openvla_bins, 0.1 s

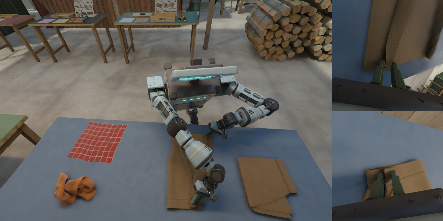R 151 481 789, -49 84 25, -86 -41 -30, 18. L 290 171 1081, -54 54 64, -83 -45 -32, 16. Base. Camera 1736, -4 -69 -72

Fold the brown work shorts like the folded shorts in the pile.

131 128 127 128 131 126 42 132 128 128 128 131 126 38 128 128 128
